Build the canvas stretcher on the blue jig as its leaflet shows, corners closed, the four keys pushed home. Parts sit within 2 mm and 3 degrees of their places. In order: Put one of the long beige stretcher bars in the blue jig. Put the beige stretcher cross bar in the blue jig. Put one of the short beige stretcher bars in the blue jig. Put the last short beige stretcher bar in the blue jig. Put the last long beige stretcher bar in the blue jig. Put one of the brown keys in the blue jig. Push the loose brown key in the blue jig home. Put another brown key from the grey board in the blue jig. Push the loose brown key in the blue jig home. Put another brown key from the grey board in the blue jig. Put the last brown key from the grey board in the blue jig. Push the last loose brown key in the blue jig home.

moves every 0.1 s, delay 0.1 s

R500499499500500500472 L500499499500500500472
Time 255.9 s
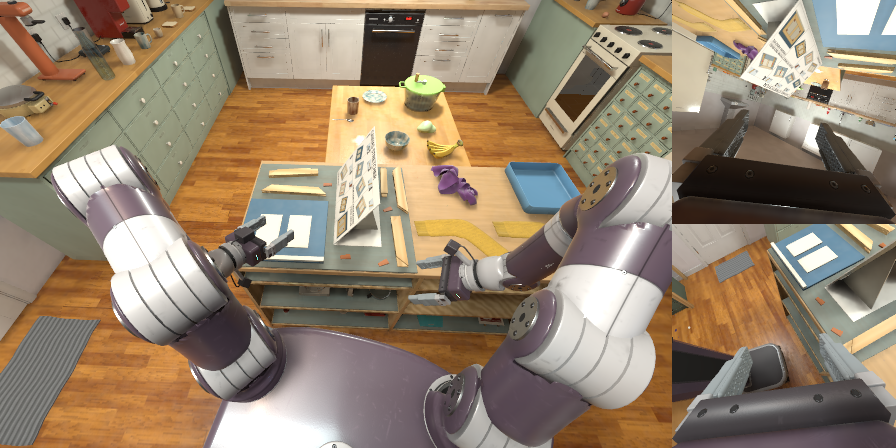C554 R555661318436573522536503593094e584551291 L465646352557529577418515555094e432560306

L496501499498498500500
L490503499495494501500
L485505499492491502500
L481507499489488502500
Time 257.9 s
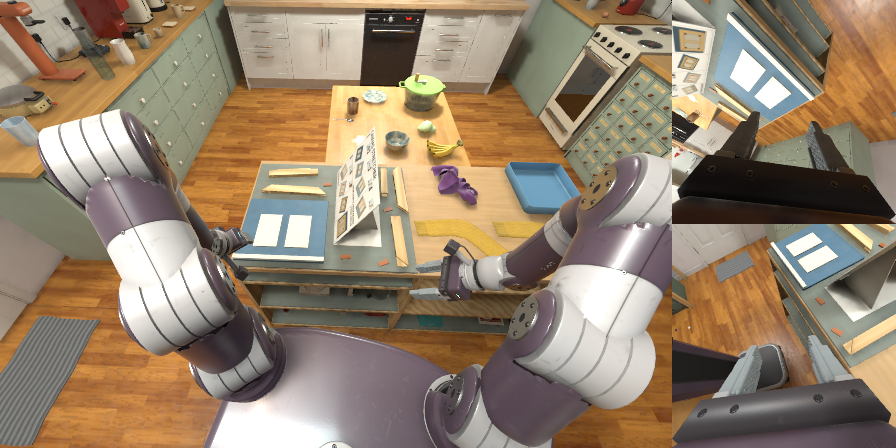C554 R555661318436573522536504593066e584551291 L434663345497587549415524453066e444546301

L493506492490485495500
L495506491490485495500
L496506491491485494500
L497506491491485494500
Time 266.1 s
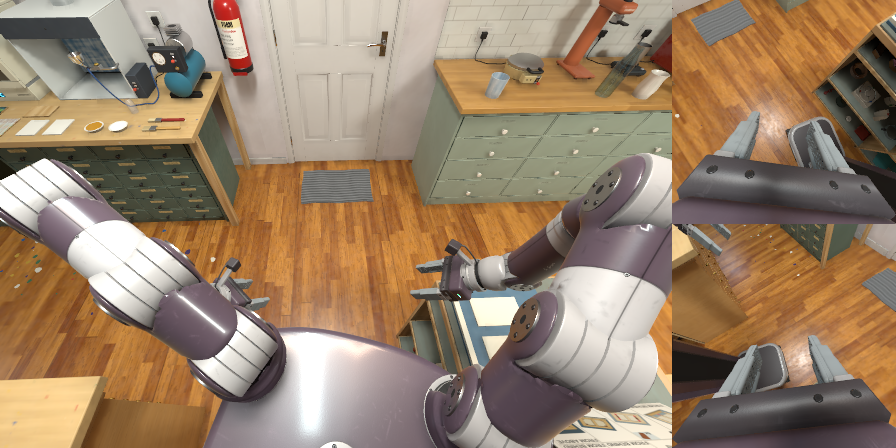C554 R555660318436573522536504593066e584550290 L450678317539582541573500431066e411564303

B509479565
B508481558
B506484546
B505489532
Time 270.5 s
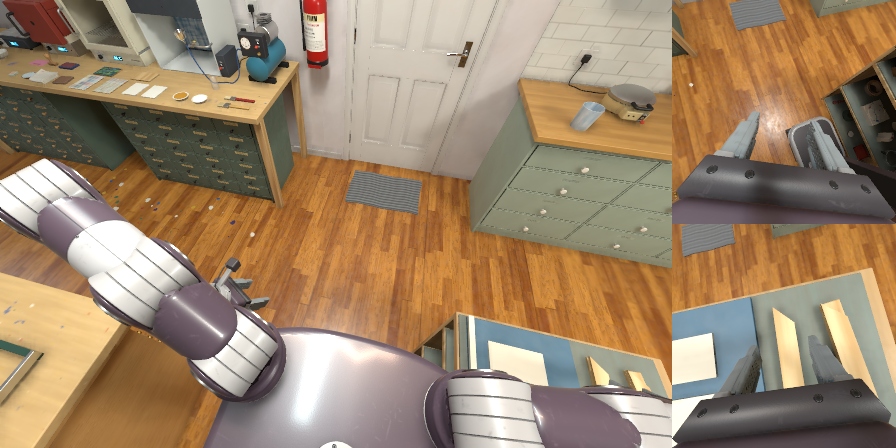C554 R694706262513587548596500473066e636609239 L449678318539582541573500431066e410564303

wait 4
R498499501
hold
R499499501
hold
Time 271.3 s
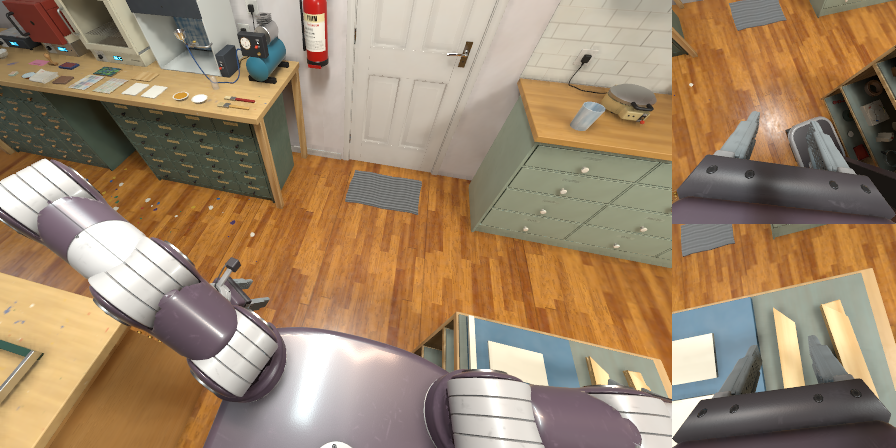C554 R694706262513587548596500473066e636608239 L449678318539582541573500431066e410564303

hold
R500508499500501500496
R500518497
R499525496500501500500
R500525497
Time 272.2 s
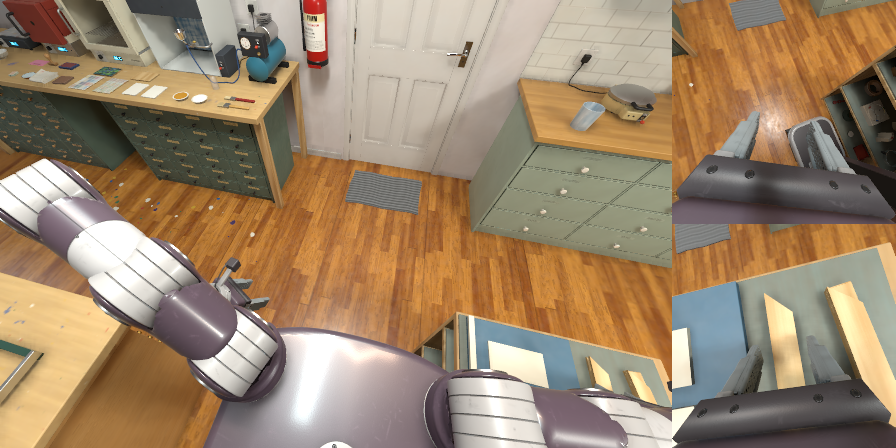C554 R694721261514587548596500472062e634625239 L449678318539582541573500431066e410564303

hold
hold
hold
R499499500500500500460
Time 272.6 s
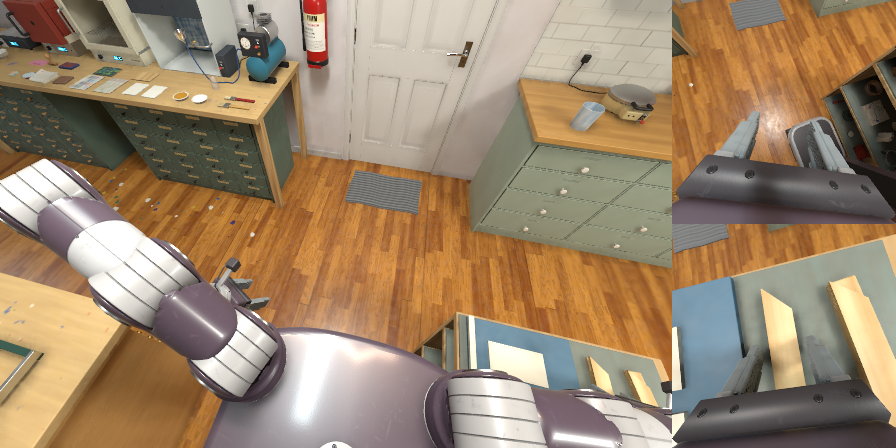C554 R694723260514587548596500471062e633628239 L449678318539582541573500431066e410564303

R499499500500500500460
R499499500500500500460
R500499500500500500490
R500499500500500500490
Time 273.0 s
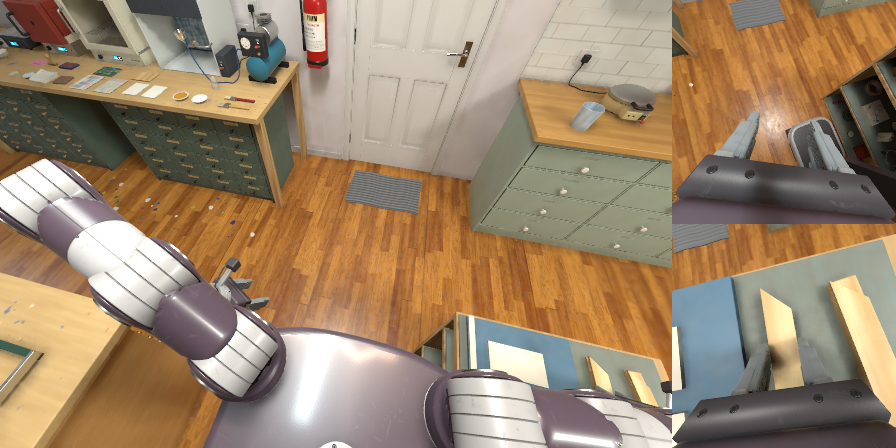C554 R694723260514587548596500471039e633628239 L449678318539582541573500431066e410564303

R499499500500500500490
R499499500
hold
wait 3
R499485500
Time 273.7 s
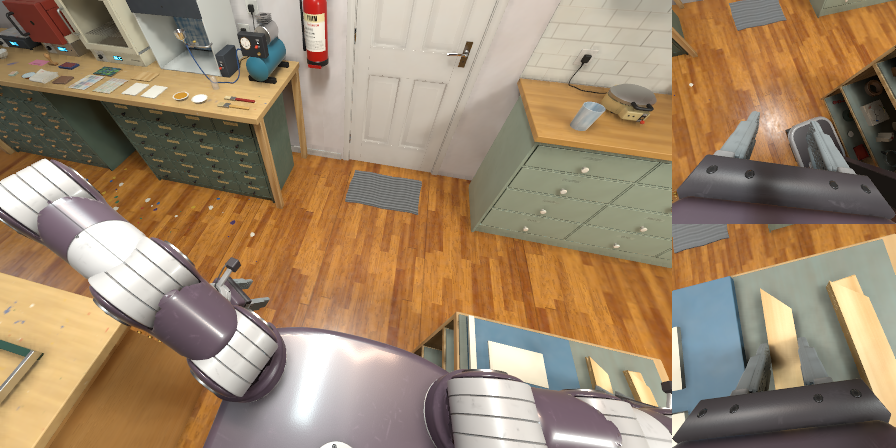C554 R694723260514587548596500471039e633629239 L449678318539582541573500431066e410564303

R496472501
R484468504
R470470508500499500500
R458477512
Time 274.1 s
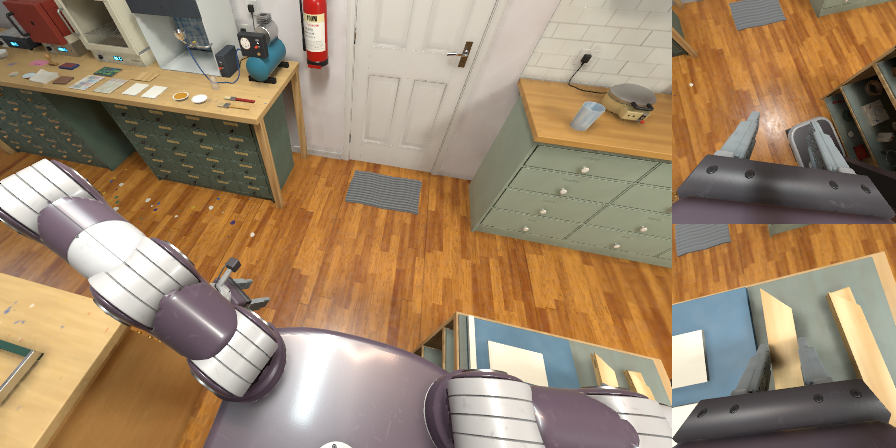C554 R690713262515587548596499471039e635614239 L449678318539582541573500431066e410564304

R450483514
R447488515500498501500e494463507 Le501500500
R446490515
R446493515
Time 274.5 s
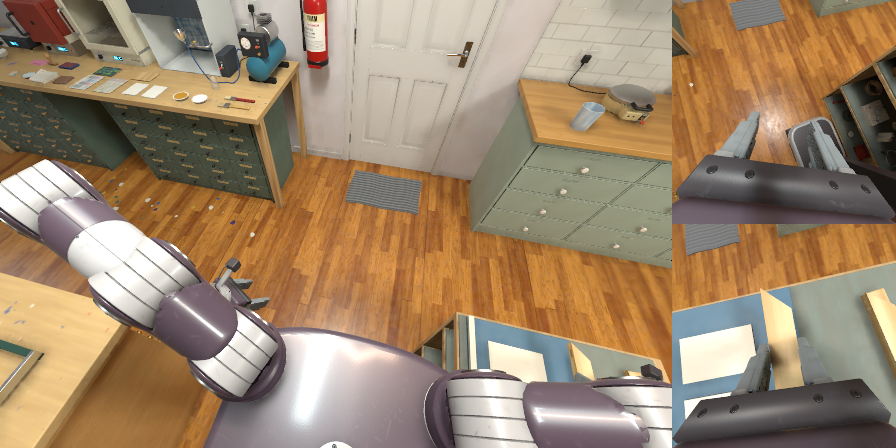C554 R669706268515587548596499472039e633594241 L449678318539582541573500431066e410565303

R446496515501498501500
R446499515
R446502514500499501500
R447505514500499501500
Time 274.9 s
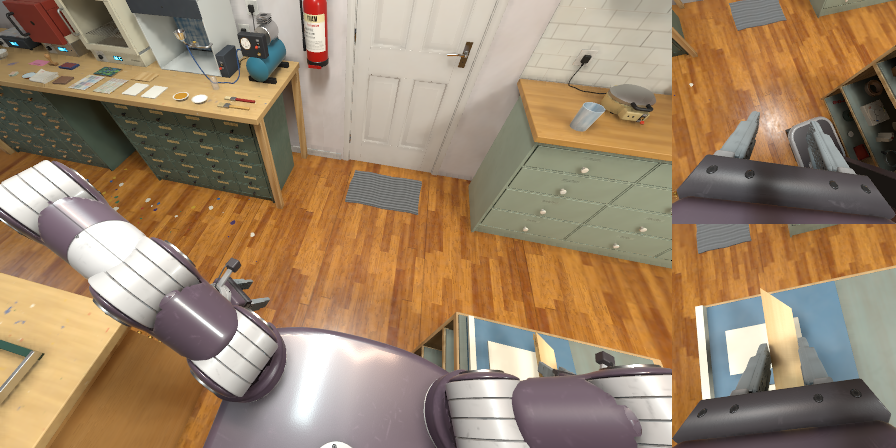C554 R646705274514586548596499474040e628586245 L449678318539582541573500431066e410565303

R448507515
R450508514500499501500e492510516
R453508512e494512517
R464506509500499500500e494511514
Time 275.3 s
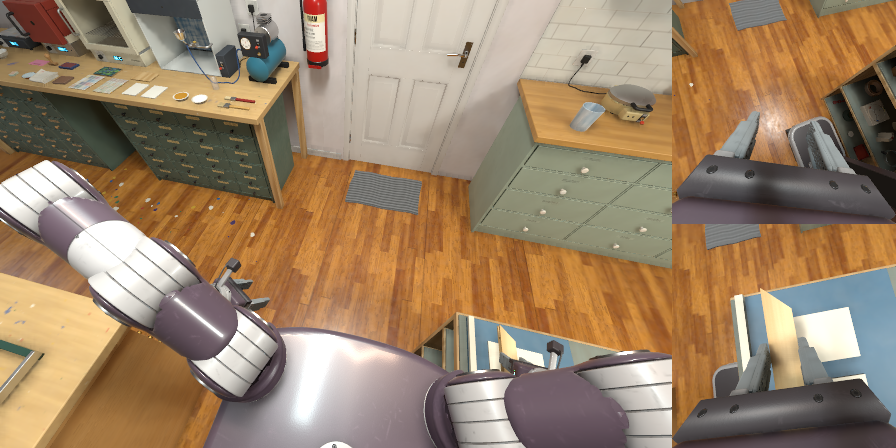C554 R624708280513587548597500475040e624588252 L449679317539582541573500431066e411565303

R475504507e495509511
R486502504
R493501502
R497500500
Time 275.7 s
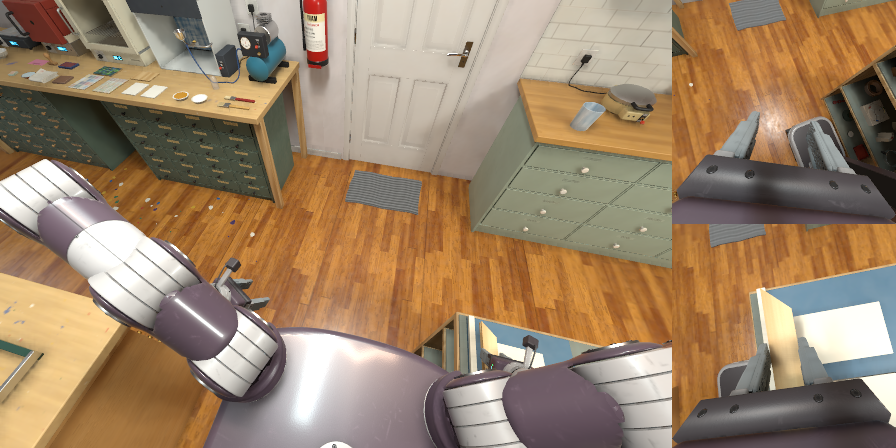C554 R614710283512587549597500475040e622591257 L449678317539582541573500431066e411564303

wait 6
R500500500
hold
hold
R500499499
hold
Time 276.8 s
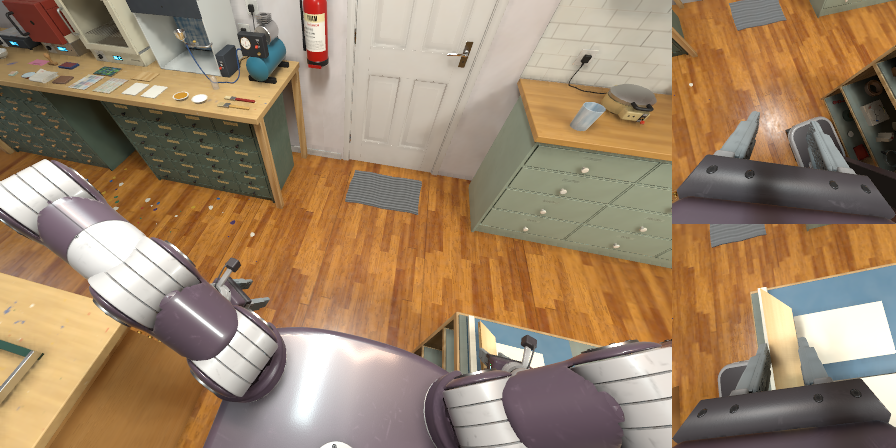C554 R614710283512587549597500476040e622592257 L449678317539582541573500431066e411564303

R501501500
R502510501
R502519501499501501500
R501517501
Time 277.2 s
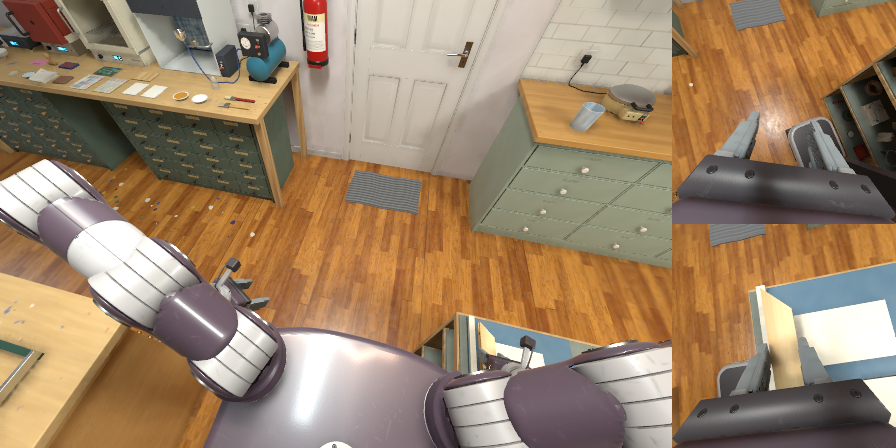C554 R615713284512587549597500475040e622594258 L449678317539582541573500431066e411564303

R499512501
R499507500
R499505500
R500503499
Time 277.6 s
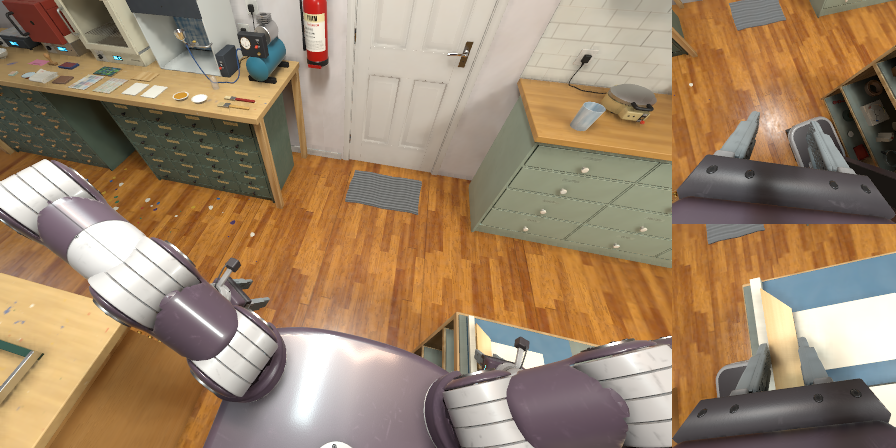C554 R614719284512587548597501475040e623600259 L449678317539582541573500431066e411564303

hold
R499500500
R499500500
hold
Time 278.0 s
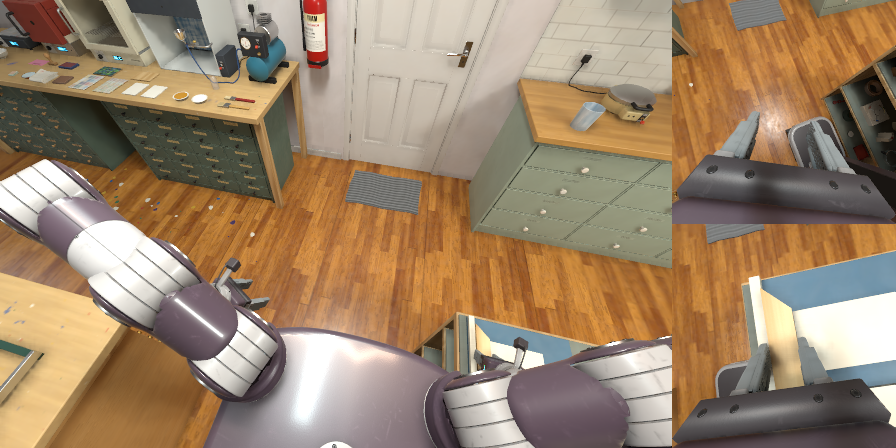C554 R614719284512587548597500475040e623601259 L449678317539582541573500431066e411564303

hold
hold
R500499500 L490501497500496500492
L478503494500491500500
L468504491501487500500
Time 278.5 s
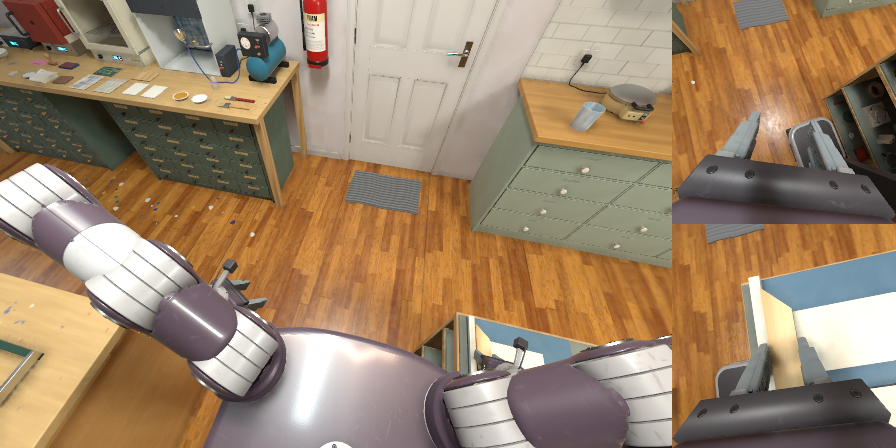C554 R614720284512587548597501475040e623601259 L446679317537582543576500435058e409564301

L463505489501484499500
R500500499 L460507488500483499500
R500501500 L459508488500482500500
L460508489500482501500
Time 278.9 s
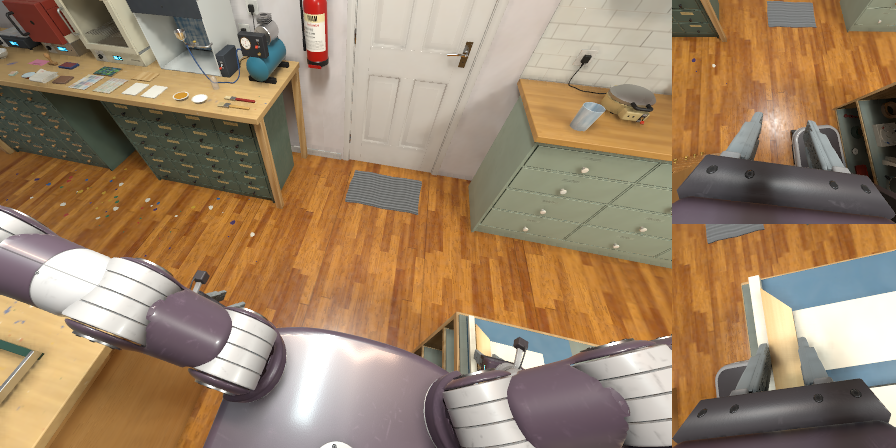C554 R615720284512587548597501475040e623601259 L430681313527581552589499455058e401567287

R500500500500500500514 L460508489500483500500
L459509489501483500500
R500498501 L460509489501482501500
R500486501 L459510488500482501500
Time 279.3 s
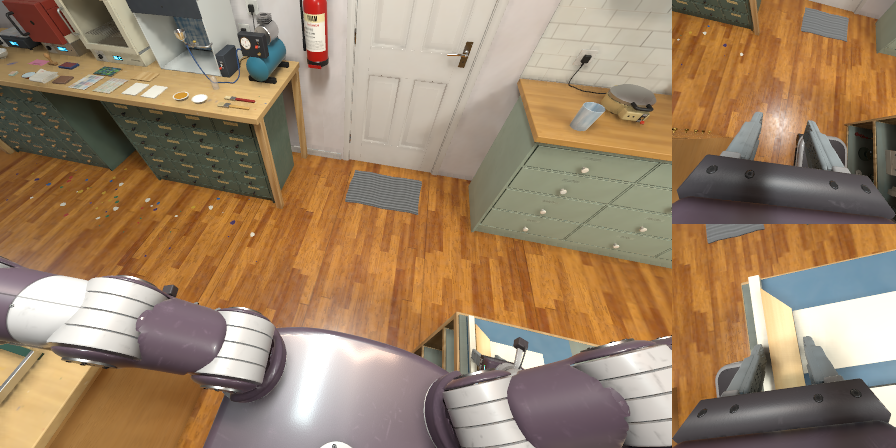C554 R614720284512587548597501475054e623601259 L412685308513580558598499480058e396570275

R498472500500499499513 L459511488500483500500
R493463500501495499500 L459512488500482500500
R486460500502490500500 L459512488500482501500
R480462500503485500500 L462511489501484501500
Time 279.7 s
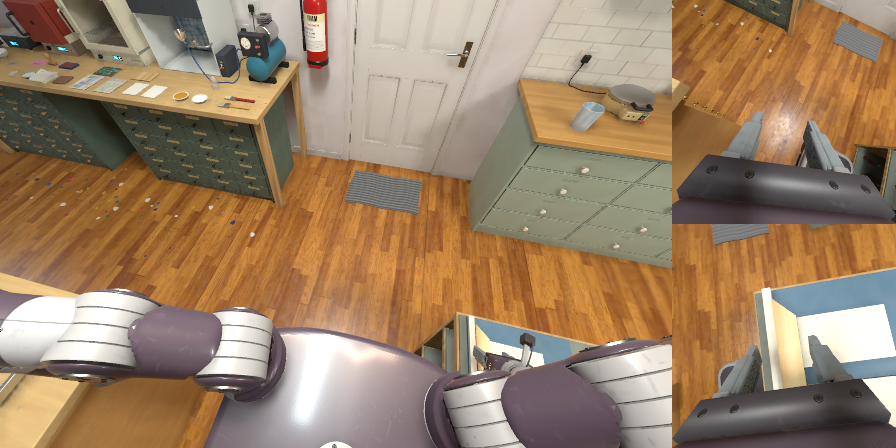C554 R612707284510587549598500480067e621591259 L394691302497580560600499507058e393575268

R476464501503482500500 L466510490501486501500
R475465501503481500500 L475507493500489501500
R475466501504481501500 L485504496499493501500
R475468500503482501500 L493502498499496501500
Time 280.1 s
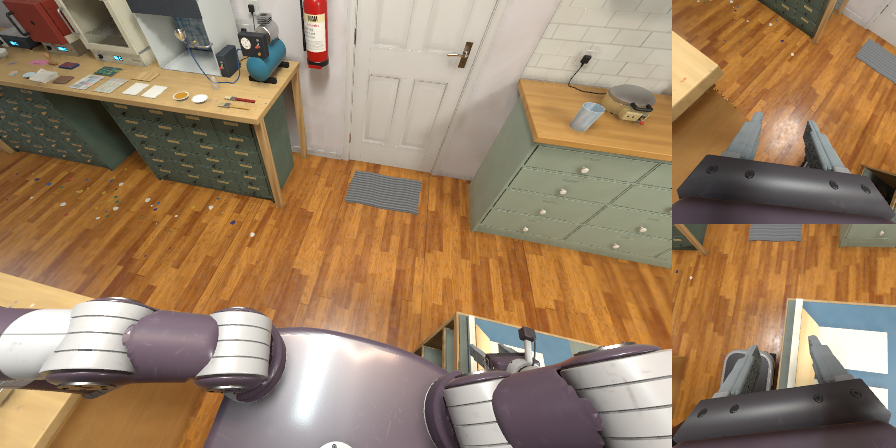C554 R602690284497584554600499506067e616575255 L382695299485579559597499525058e391580264

R477471500503483501500
R483478500503487501500 L500499501500500500500
R489486500502492501500
R495494501501496501500
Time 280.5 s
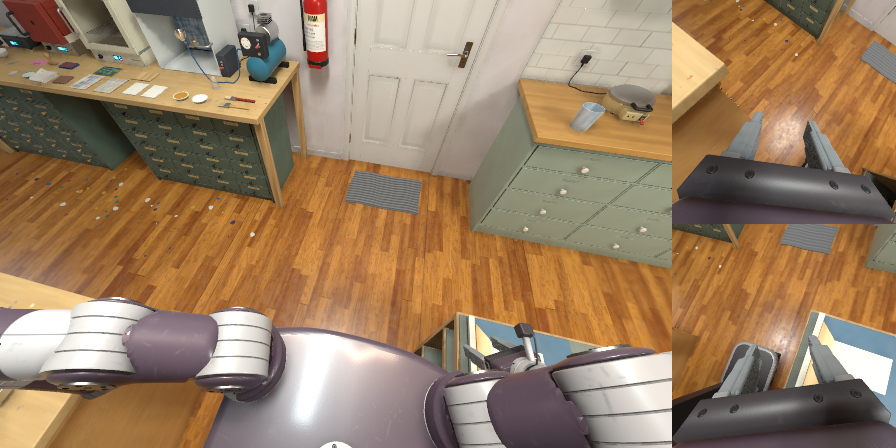C554 R593679284486582555596499527067e611563253 L380695298484580558596500527058e391580264

hold
hold
hold
R500499500
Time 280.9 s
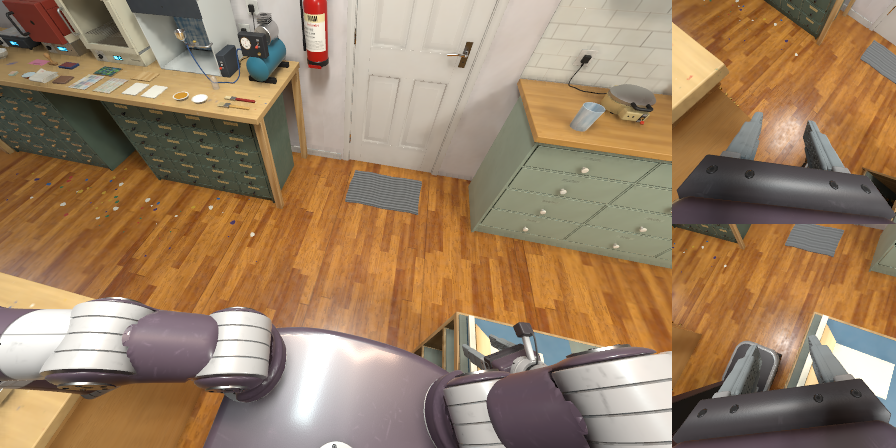C554 R592678284484582555596500529067e611562253 L380695298484580558596500527058e391580264

hold
hold
L501499502
hold
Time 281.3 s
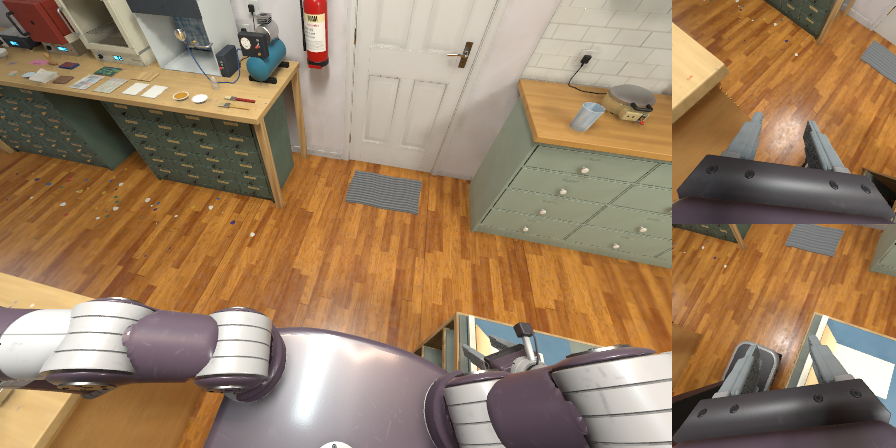C554 R592678284484582555596500529067e611562253 L380695298484580558596500527058e391580264

hold
L500500500
hold
B500500501
B500501504
